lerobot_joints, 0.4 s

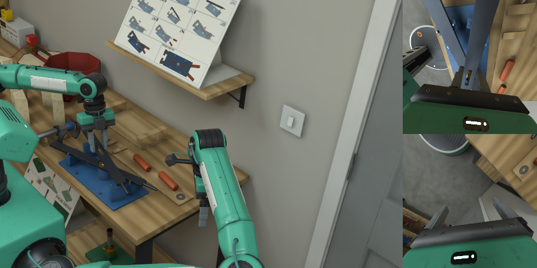R joints 111 52 -85 110 -69 106 -78, 501 -250 958, -1 1 -100, 64 77 0, 110. L joints 119 53 -99 115 119 -88 -42, 479 204 924, -5 -17 -98, 97 -25 -1, 30. Torso joints 403. Base. Camera -256 -941 1830, 62 58 -53, 72 -69 8
{"right_j1.pos": 111.4, "right_j2.pos": 52.1, "right_j3.pos": -84.7, "right_j4.pos": 110.1, "right_j5.pos": -69.0, "right_j6.pos": 105.7, "right_j7.pos": -78.4, "right_grip.pos": 100, "left_j1.pos": 119.4, "left_j2.pos": 52.7, "left_j3.pos": -99.0, "left_j4.pos": 115.2, "left_j5.pos": 118.9, "left_j6.pos": -88.2, "left_j7.pos": -42.0, "left_grip.pos": 27, "t1.pos": 403.1, "forward.pos": 0.0, "left.pos": 0.0, "turn_left.pos": 0.0}

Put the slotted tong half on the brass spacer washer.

{"right_j1.pos": 111.4, "right_j2.pos": 52.1, "right_j3.pos": -84.7, "right_j4.pos": 110.1, "right_j5.pos": -69.0, "right_j6.pos": 105.7, "right_j7.pos": -78.4, "right_grip.pos": 100, "left_j1.pos": 118.8, "left_j2.pos": 52.8, "left_j3.pos": -99.1, "left_j4.pos": 115.7, "left_j5.pos": 118.4, "left_j6.pos": -87.7, "left_j7.pos": -41.8, "left_grip.pos": 13, "t1.pos": 403.4, "forward.pos": 0.0, "left.pos": 0.0, "turn_left.pos": 0.0}
